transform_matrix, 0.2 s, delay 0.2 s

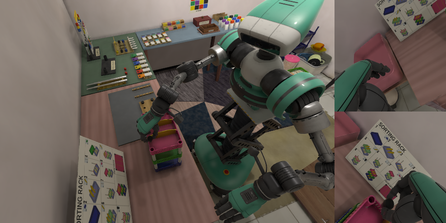R 626 93 290, 0 -1 -100, 98 18 0, 8, tips 15 30 124, 15 63 125, 7 44 64, -10 43 57, -22 42 51. L 426 419 235, 0 -1 -100, -100 1 0, 96, tips 15 12 123, 21 -106 124, 4 -106 125, -13 -107 122, -28 -104 102. Base. Camera 668 486 907, -20 -62 -76, -94 35 -4
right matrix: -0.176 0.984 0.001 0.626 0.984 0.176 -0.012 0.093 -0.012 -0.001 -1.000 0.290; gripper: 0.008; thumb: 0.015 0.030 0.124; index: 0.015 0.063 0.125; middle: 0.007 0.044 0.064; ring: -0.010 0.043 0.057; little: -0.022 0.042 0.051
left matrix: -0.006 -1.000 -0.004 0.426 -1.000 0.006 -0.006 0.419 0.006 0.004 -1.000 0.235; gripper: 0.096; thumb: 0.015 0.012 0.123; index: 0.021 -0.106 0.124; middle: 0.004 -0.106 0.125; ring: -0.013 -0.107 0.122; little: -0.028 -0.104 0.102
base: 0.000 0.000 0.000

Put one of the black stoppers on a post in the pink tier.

right matrix: -0.184 0.983 0.003 0.631 0.983 0.184 -0.004 0.117 -0.005 0.002 -1.000 0.272; gripper: 0.000; thumb: 0.016 0.040 0.121; index: 0.017 0.053 0.122; middle: 0.007 0.045 0.063
left matrix: -0.006 -1.000 -0.003 0.426 -1.000 0.006 -0.007 0.418 0.007 0.003 -1.000 0.236
